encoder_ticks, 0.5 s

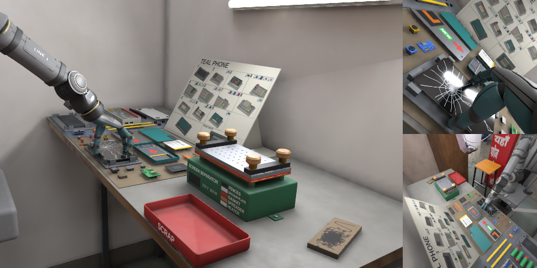R joints -72 -10 -65 134 -44 18 43, 441 33 20, 0 0 -100, 100 -1 0, 74, tips 13 -3 104, 18 83 105, 3 83 105. Torso joints 397. Base. Camera 98 -946 353, 53 80 -26, 84 -54 4
1231,1931,1312,3570,1549,2250,2539,74,13,-3,104,18,83,105,3,83,105,397,0,0,2048

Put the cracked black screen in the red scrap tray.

1267,1842,1382,3535,1532,2364,2522,59,13,1,105,18,79,106,3,82,105,397,0,0,2048
